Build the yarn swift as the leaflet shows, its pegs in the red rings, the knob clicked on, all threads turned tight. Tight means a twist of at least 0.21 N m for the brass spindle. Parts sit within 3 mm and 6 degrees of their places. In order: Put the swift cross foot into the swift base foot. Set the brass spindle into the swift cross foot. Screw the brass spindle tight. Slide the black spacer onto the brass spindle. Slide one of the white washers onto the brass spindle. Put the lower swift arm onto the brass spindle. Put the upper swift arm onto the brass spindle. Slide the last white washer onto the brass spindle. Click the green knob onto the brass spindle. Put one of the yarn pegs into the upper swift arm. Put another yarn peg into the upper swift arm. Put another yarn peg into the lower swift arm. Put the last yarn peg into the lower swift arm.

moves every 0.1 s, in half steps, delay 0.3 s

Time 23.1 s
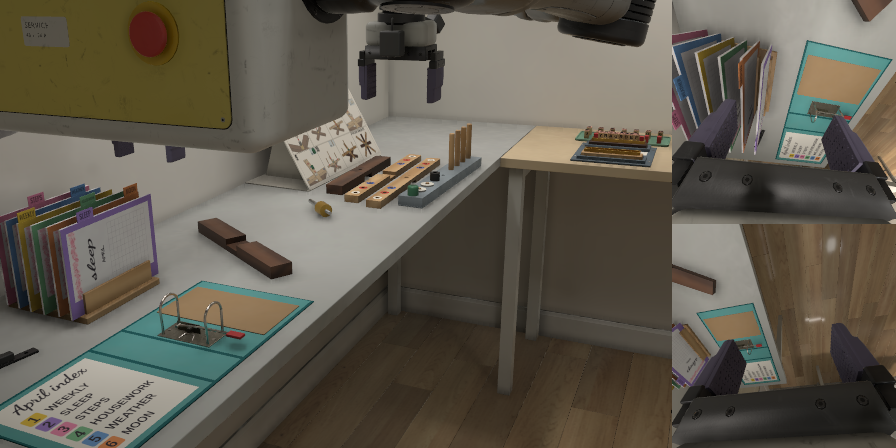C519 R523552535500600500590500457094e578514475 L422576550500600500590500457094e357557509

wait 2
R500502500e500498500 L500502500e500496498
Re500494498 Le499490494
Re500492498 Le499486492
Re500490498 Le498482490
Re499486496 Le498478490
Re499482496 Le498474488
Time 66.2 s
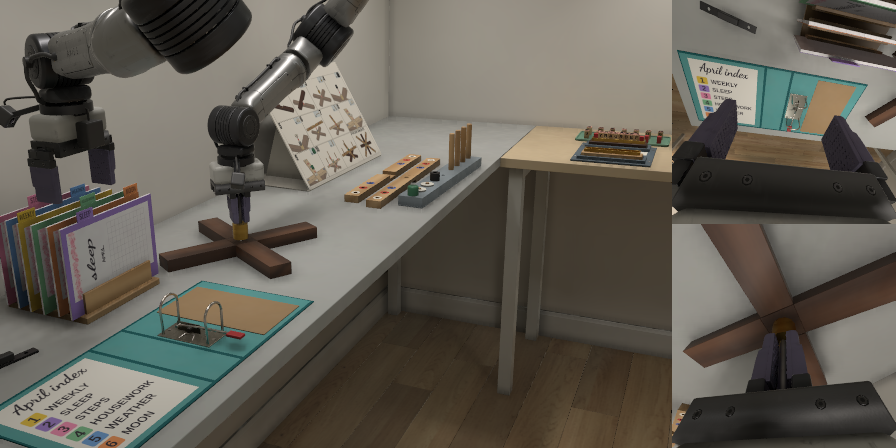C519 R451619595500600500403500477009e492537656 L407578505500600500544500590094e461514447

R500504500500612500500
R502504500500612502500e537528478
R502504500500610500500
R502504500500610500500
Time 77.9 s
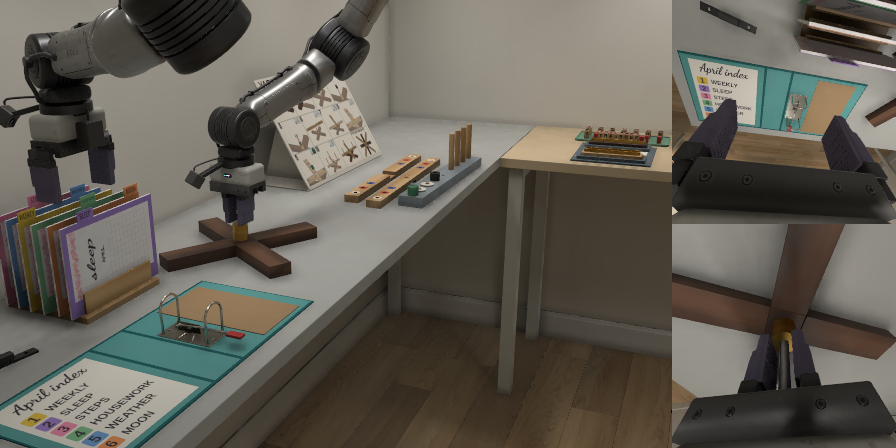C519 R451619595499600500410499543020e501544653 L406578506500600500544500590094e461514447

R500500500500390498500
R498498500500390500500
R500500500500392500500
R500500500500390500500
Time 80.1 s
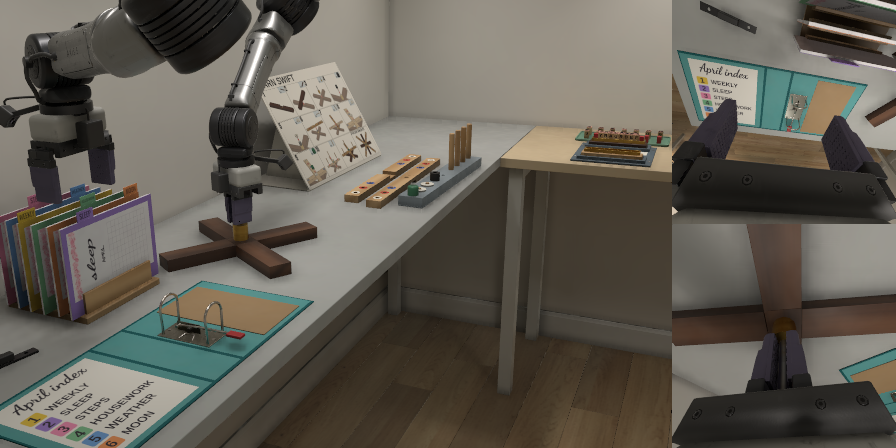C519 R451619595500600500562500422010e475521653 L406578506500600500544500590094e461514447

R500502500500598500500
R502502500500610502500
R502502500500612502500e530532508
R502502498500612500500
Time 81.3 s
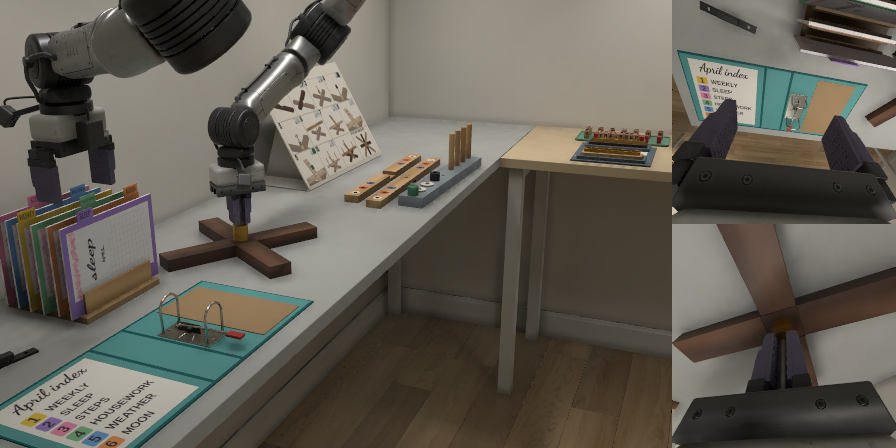C519 R451619595500600500406500466010e491537656 L407578506500600500544500590094e461514447

R500502498500610500500
R500502498500612500500
R500502498500612500500
R500502498500612502500e536526472
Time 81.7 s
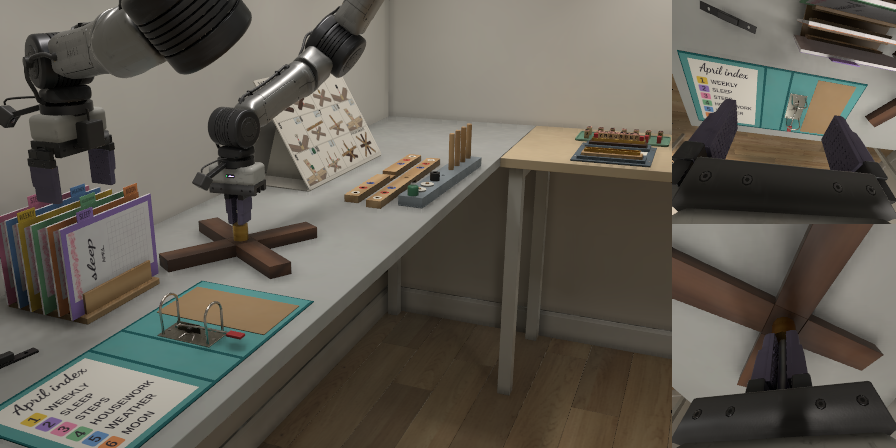C519 R451619595500600500410500544010e499543654 L407578505500600500544500590094e461514447

R500502498500610502500
R500502498500610502500
R500502498500612502500
R500502498500612502500
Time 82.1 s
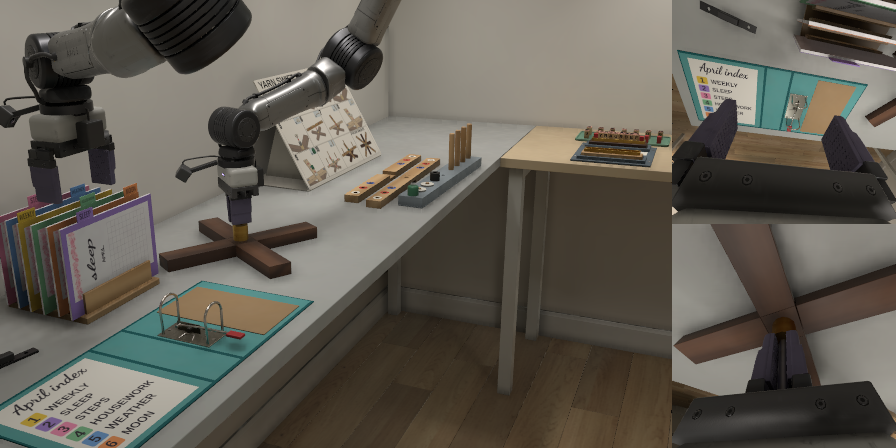C519 R451619595500600500469500595010e507549649 L407578506500600500544500590094e461514447

R500502498500610502500e534520458
R500502498500612502500
R500502498500612502500
R500502498500612502500
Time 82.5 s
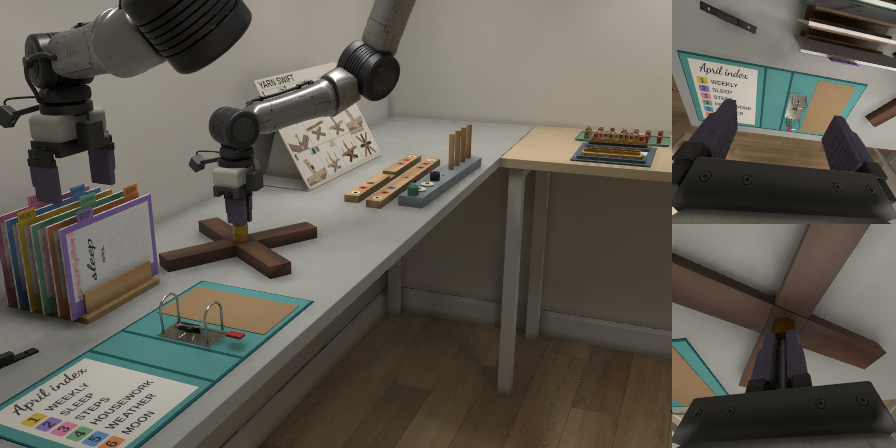C519 R451619595500600500546500589010e515554642 L407578506500600500544500590094e461514447

R500502498500612502500e528510447
R500502498500610500500
R500502498500610500500
R500502498500612502500
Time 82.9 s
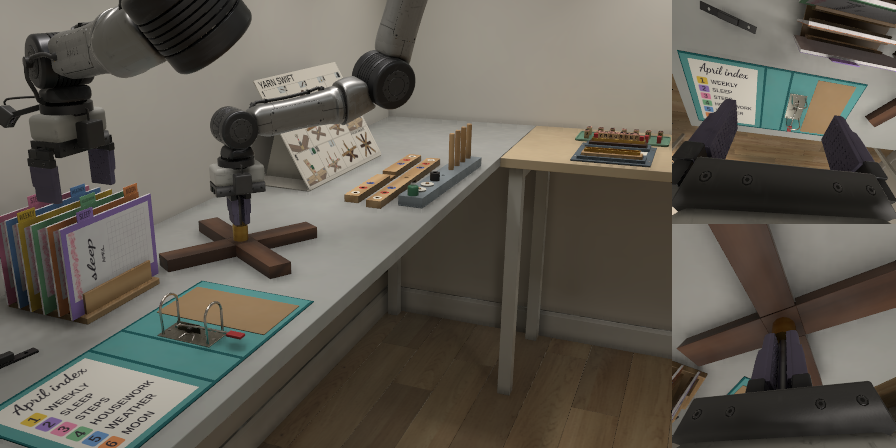C519 R451620595500600500596500528010e522557631 L407578505500600500544500590094e461514447

R500502498500588502510e517502453
R502502498500546500500
hold
hold
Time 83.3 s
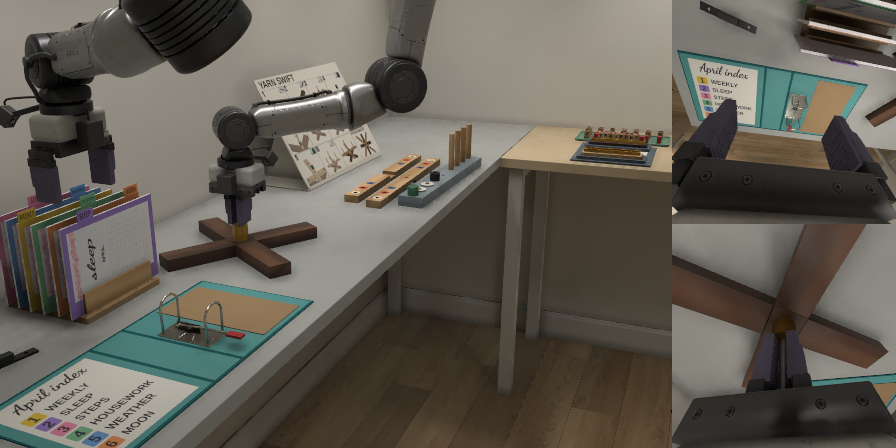C519 R451620595500600500588500452010e528558619 L407578505500600500544500590094e461514447

hold
R498500500
R498498500500476502500
R498498500500434500500
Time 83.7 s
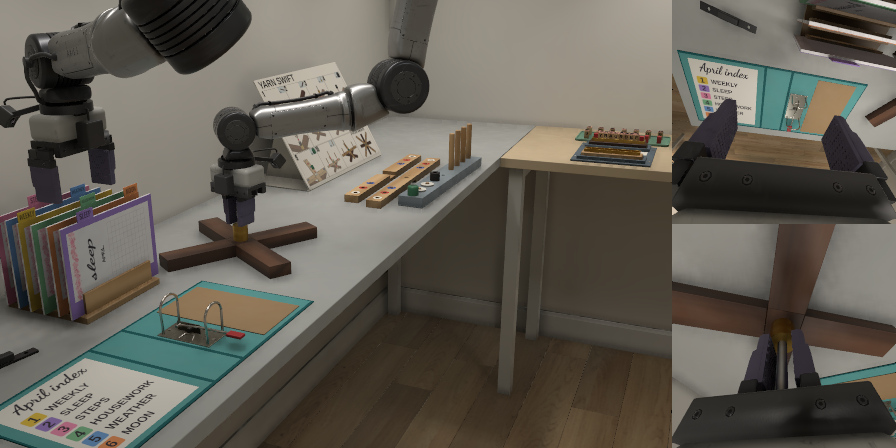C519 R451620595500600500582500442020e528559617 L407578505500600500544500590094e461514447

R500498502500402500500
R498498502500390500500e476496565
R500500500500390500500
R498500500500390500500
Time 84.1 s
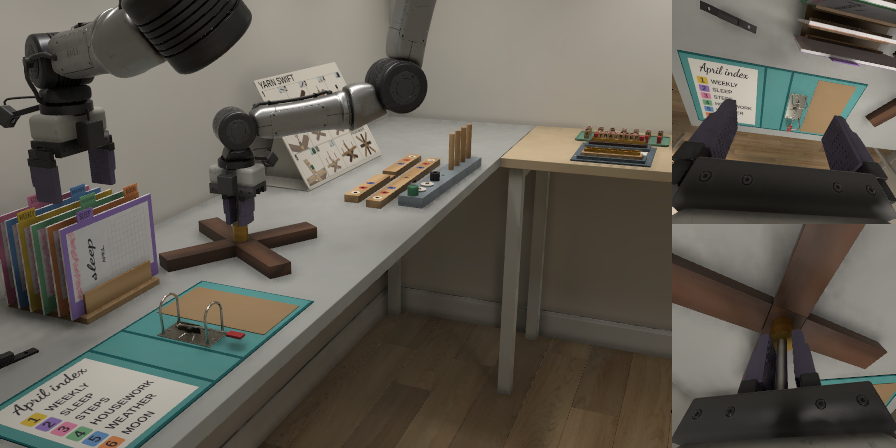C519 R451620595500600501595500470020e528559619 L407578505500600500544500590094e461514447

R500500500500390498500
R500500500500390498500e464484554
R500500502500390500500
R500500500500390500500
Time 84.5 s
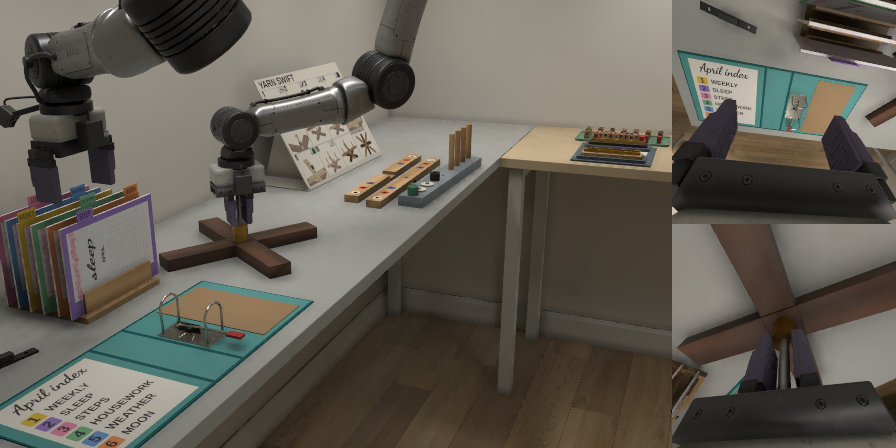C519 R451620595499600500588500547020e522558632 L407578505500600500544500590094e461514447

R502500500500390498500
R500500500500390498500e459474539
R498498500500390500500
R498498500500392500500
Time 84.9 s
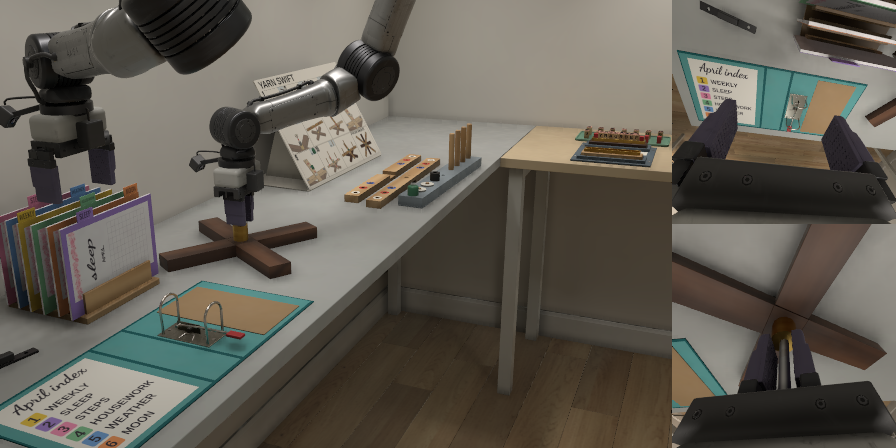C519 R451620595499600501528500596020e515554642 L407578506500600500544500590094e461514447

R500500500500392498500
R500500500500390498500
R500500500500390500500e457470525
R500500500500390500500
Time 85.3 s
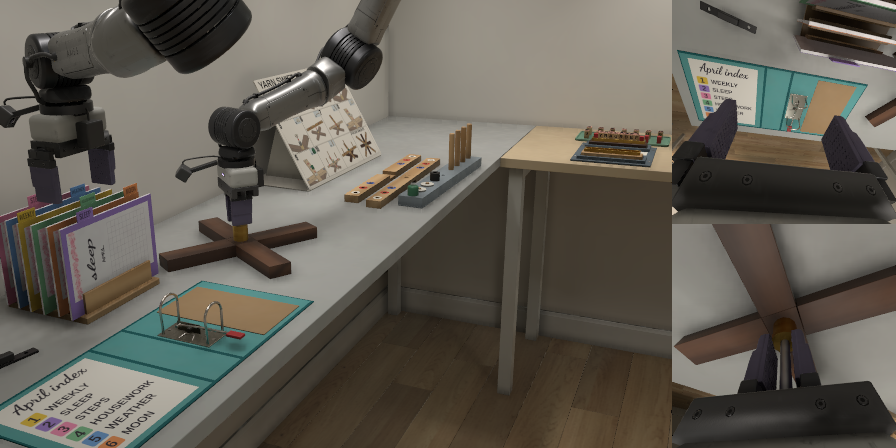C519 R451619595499600500451499587020e507549649 L407578505500600500544500590094e461514447

R500500500500390500500
R500498498500390498500
R500500498500390498500
R498500500500390500500
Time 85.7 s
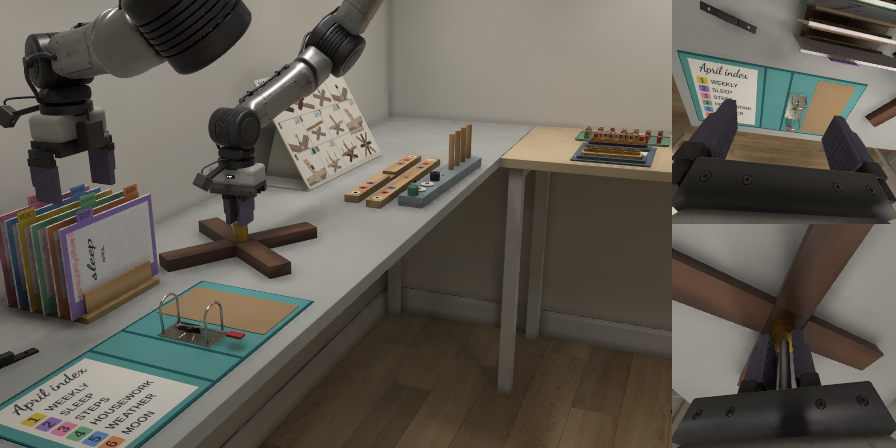C519 R451620595499600501403499526020e499543654 L407578506500600500544500590094e461514447

R500500500500390500500e460464504
R500498500500390500500
R498498500500390500500
R500500500500390500500
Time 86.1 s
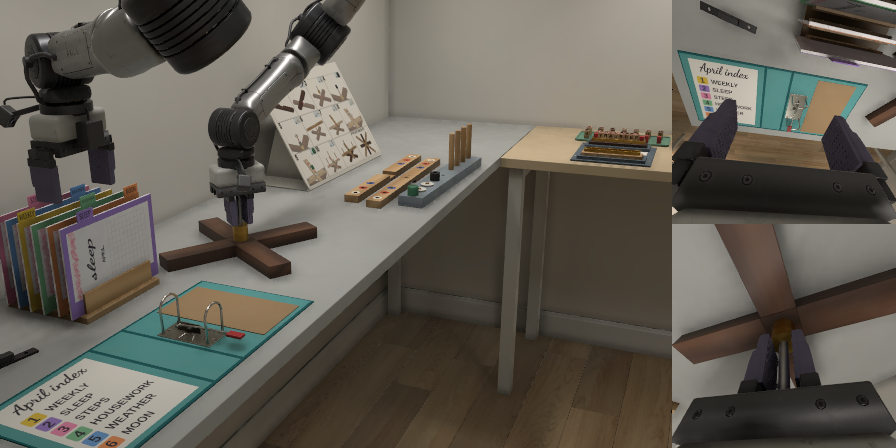C519 R451620595500600500414500449020e491537656 L407578505500600500544500590094e461514447

R500500500500390500500
R500500500500390500500
R500500500502390500500
R500500500502390498500e463464484
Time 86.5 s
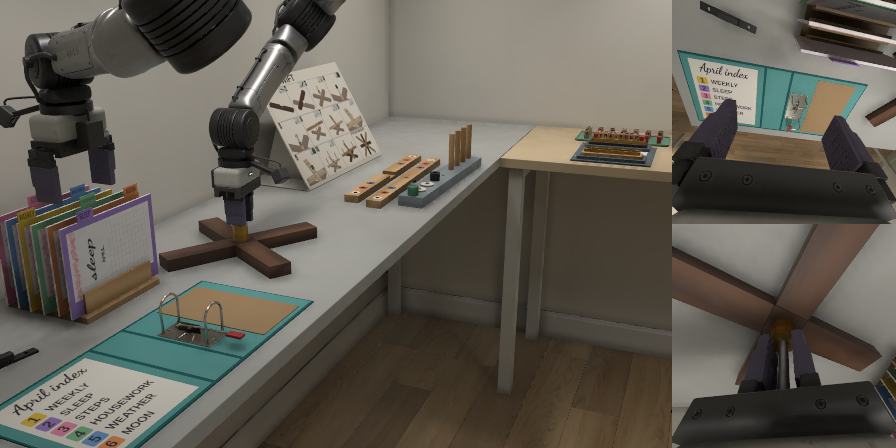C519 R451620595499600500476500403020e483529656 L407578505500600500544500590094e461514447

R500498500500414498500
R498498502500456500500
hold
hold
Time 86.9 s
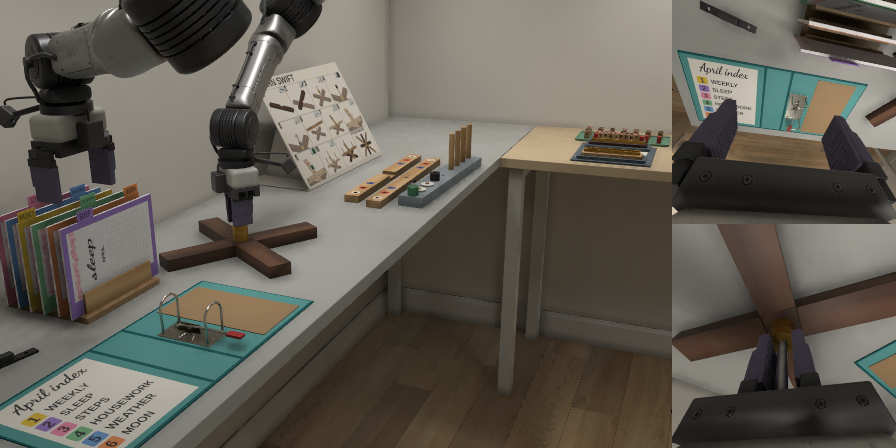C519 R451620595500600501552501415020e476523654 L407578505500600500544500590094e461514447

R500500498
hold
hold
hold
hold
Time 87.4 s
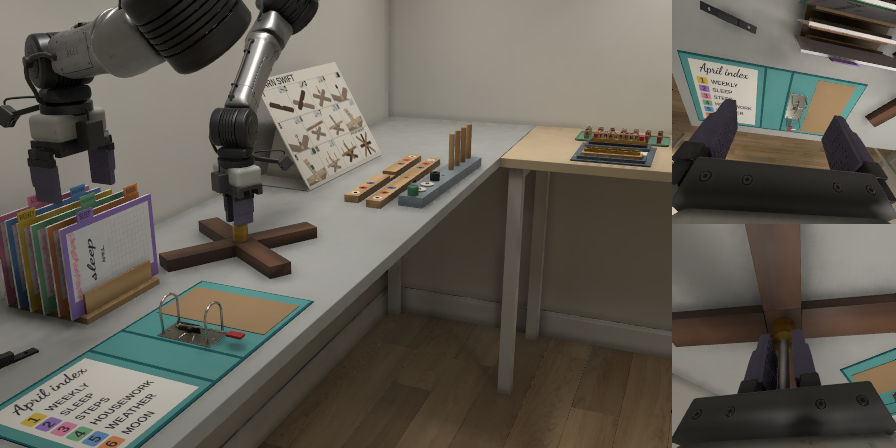C519 R451619595500600500561501421020e474521653 L407578505500600500544500590094e461514447

R502500498500500500480
hold
hold
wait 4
R500500500
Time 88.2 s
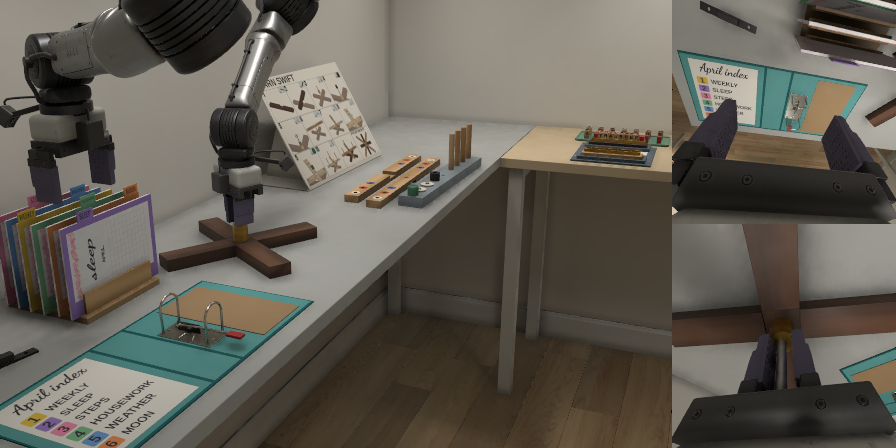C519 R451619595500600500561501421020e474521653 L407578505500600500544500590094e461514447

hold
hold
R500502500500524500500
R500504498500568500500
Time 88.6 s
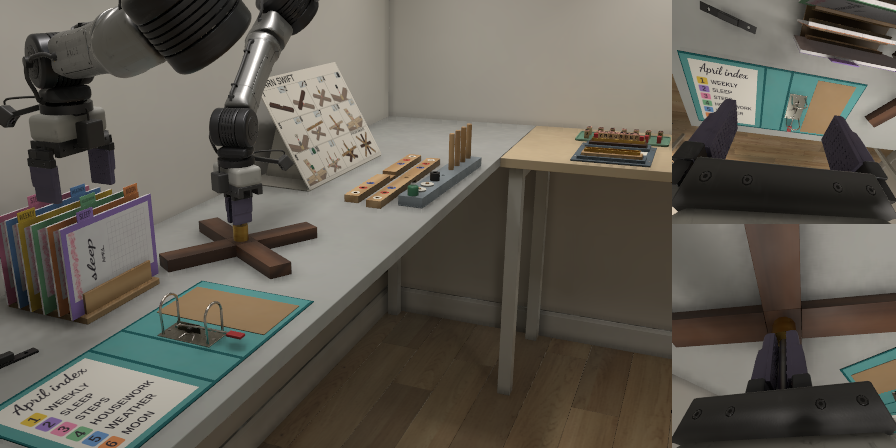C519 R451619595500600500561500421010e474521653 L406578506500600500544500590094e461514447

R500504498500602500500
R500504498500614500500
R502504498500616500500
R502504498500614500500
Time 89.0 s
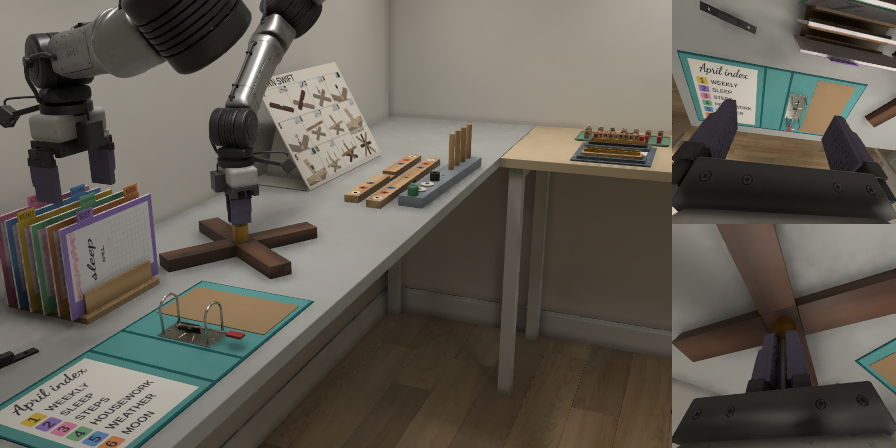C519 R451619595500600500534500406009e476523654 L407578506500600500544500590094e461514447

R502504498500616500500e533532501
R502504498500616500500
R502504498500614500500
R502504498500616500500
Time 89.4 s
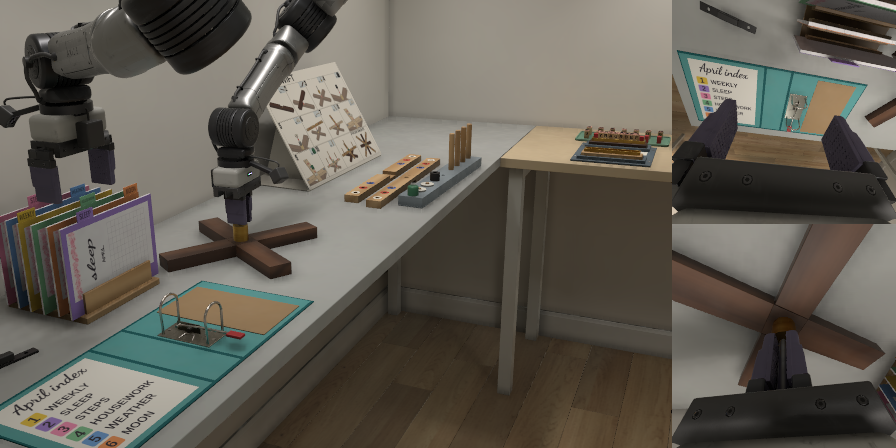C519 R451619595500600500455500411009e484530656 L406578506500600500544500590094e461514447

R500504498500616500500
R500504498500614500500
R500504498500614500500
R500504498500616500500
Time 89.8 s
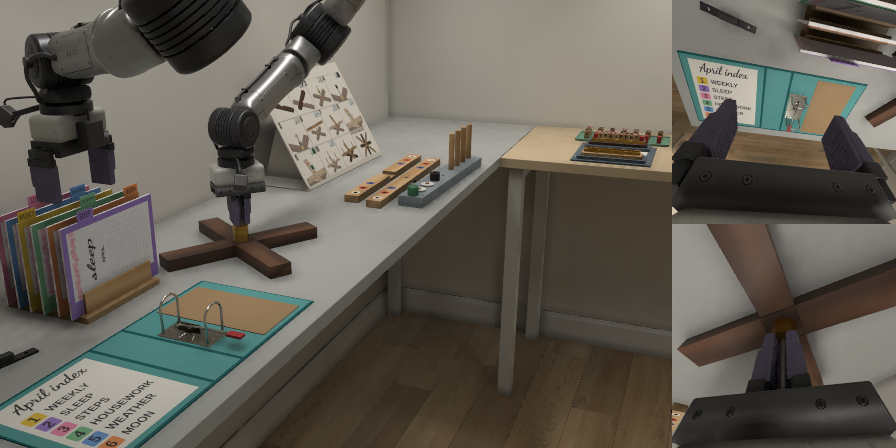C519 R451619595500600500404500473009e491537656 L407578506500600500544500590094e461514447

R500504498500616502500e537530480
R500504498500616502500
R500504498500616502500
R500504498500616502500
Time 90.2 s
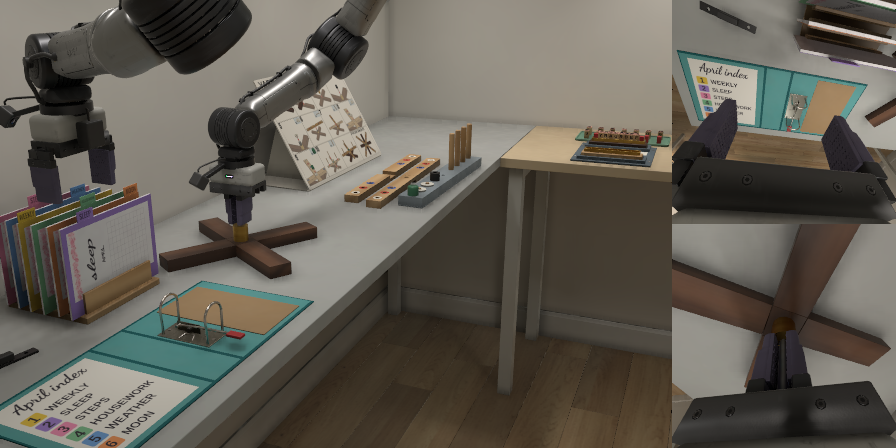C519 R451620595500600500415500552009e500544653 L407578506500600500544500590094e461514447

R500504498500616502500
R500504498500616502500e537524464
R500504498500616502500
R500504498500614502500
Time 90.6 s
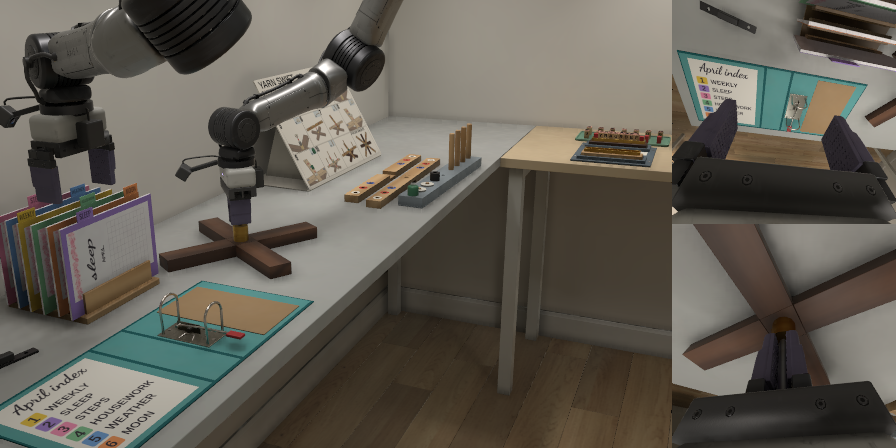C519 R451620595500600500480500598009e508550648 L407578506500600500544500590094e461514447

R500510498500598502500
R500522498500570502500
R500530498500548500500
R500536500500542500500
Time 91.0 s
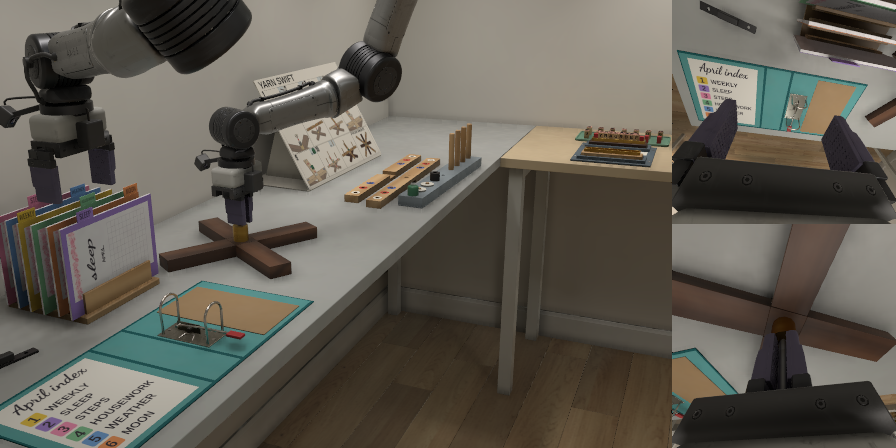C519 R451620595500600500558500582009e516555640 L407578506500600500544500590094e461514447

R500534498500552500500e508506474
R500528498500572500500e513508468
R500528498500588500500e520510456
R500528498500596500500e521508450
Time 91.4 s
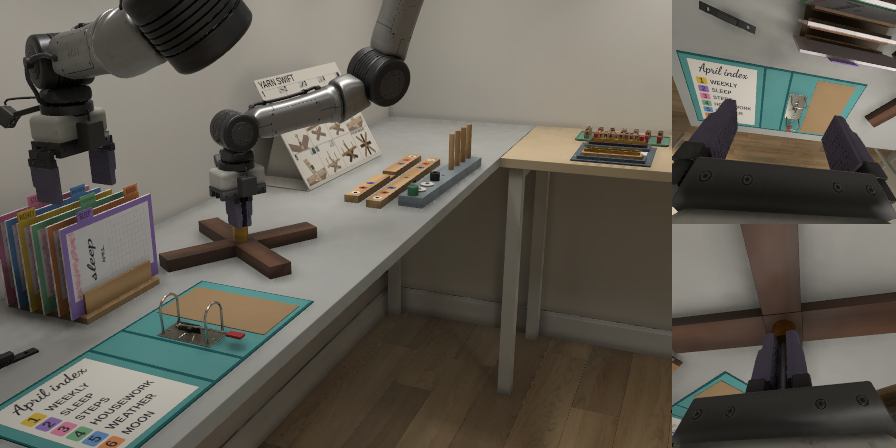C519 R451621595500600500583500556010e520556634 L407578506500600500544500590094e461514447

R500528498500596500500e518504449
R500528498500598500500e518502447
R500528498500578500500e513500455
R500530498500544500500e504498475
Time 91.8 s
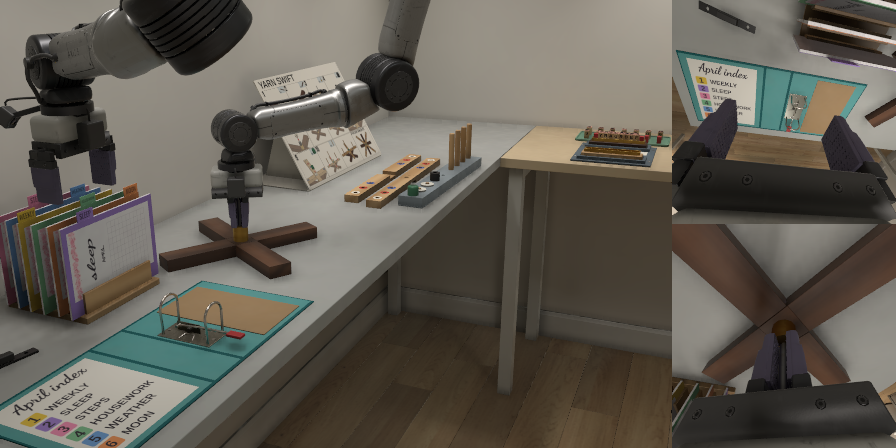C519 R451621595500600500600500498010e524558627 L407578506500600500544500590094e461514447

hold
R500530498500508500500
hold
hold
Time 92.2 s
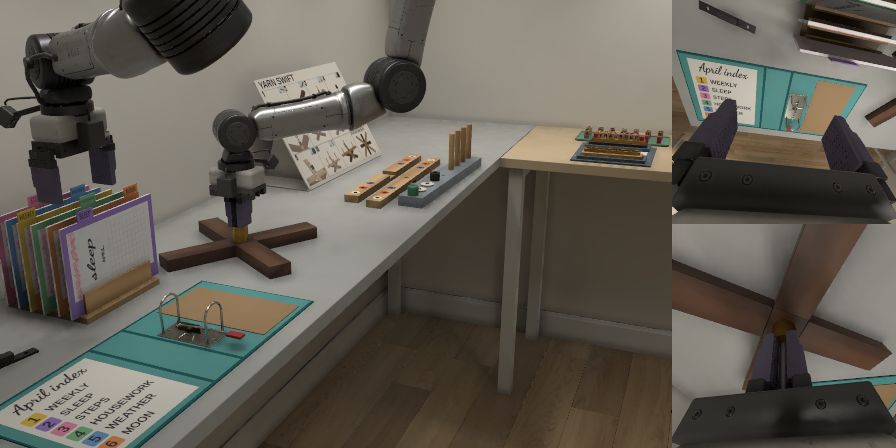C519 R451621595500600500591500458010e527558620 L407578506500600500544500590094e461514447

R500528498500502500500
R500528498500500500500
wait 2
R502514498
R502502498500498500516
R502498498
hold
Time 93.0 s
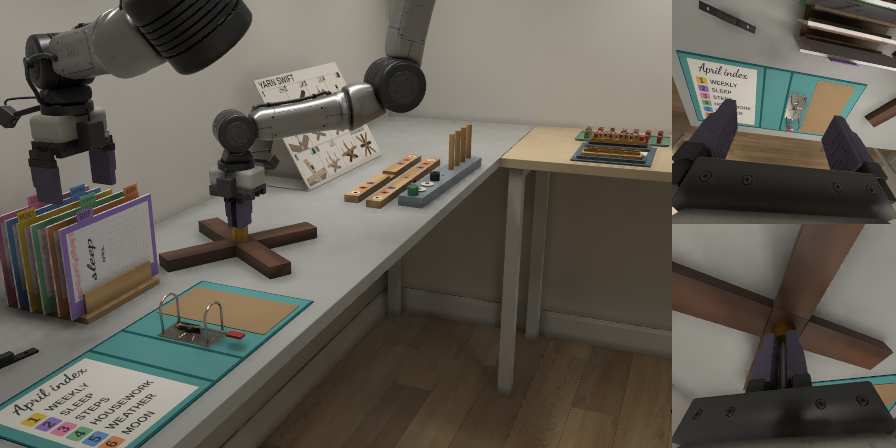C519 R451621595500600500591500458010e527558619 L407578506500600500544500590094e461514447

hold
hold
hold
hold
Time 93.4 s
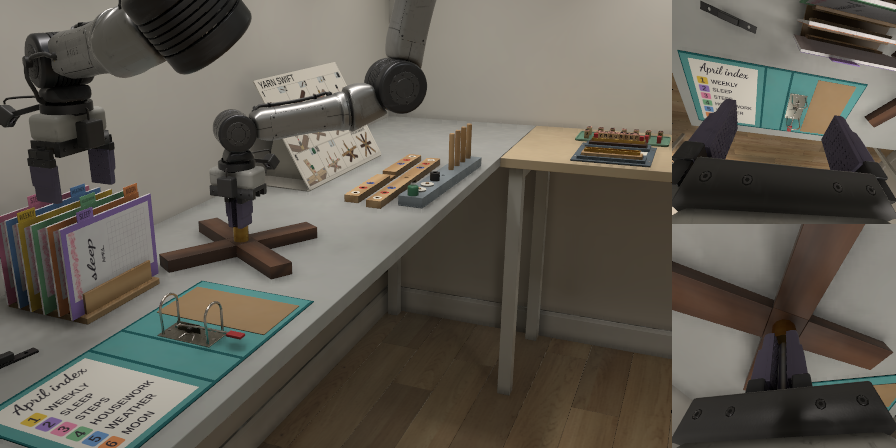C519 R451621595500600500591500458012e527559619 L407578505500600500544500590094e461514447

hold
R500500500
R500490500
R500476500
R500454500
R500436502
